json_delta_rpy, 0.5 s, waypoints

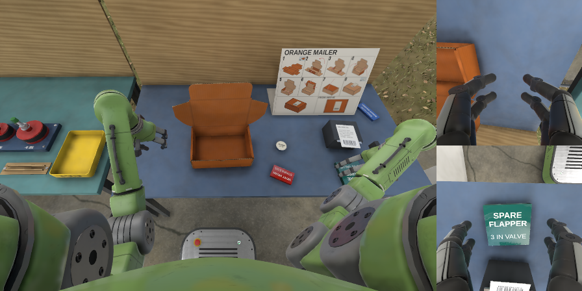R 381 -558 834, 0 0 -100, -5 100 0, 126, tips 18 -73 147, 18 73 146, -18 73 146, -18 -73 146. L 452 240 925, 18 -8 -98, -4 100 -9, 45, tips 19 31 146, 18 -30 147, -18 -31 147, -18 30 147. Base. Head 0 60. Camera 99 -1 1520, 50 0 -87, 0 -100 0

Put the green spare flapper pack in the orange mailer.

{"right": {"position": {"x": 2.3, "y": -2.3, "z": -19.5}, "rotation": {"roll": -0.1, "pitch": 0.0, "yaw": 0.0}, "grip": 0.94, "thumb": {"thumb_x": 0.0, "thumb_y": 5.0, "thumb_z": 0.0}, "index": {"index_x": 0.0, "index_y": -6.4, "index_z": 0.2}, "middle": {"middle_x": 0.0, "middle_y": -6.5, "middle_z": 0.2}, "ring": {"ring_x": 0.0, "ring_y": 6.0, "ring_z": 0.0}}, "left": {"position": {"x": 0.1, "y": -0.4, "z": 0.0}, "index": {"index_x": 0.0, "index_y": 0.1, "index_z": 0.1}, "middle": {"middle_x": 0.0, "middle_y": 0.6, "middle_z": 0.1}, "ring": {"ring_x": 0.0, "ring_y": 0.2, "ring_z": 0.2}}, "base": {"forward": 0.2, "left": 0.1, "turn_left": 0.0}, "head": {"pan": 0.1, "tilt": 0.0}}
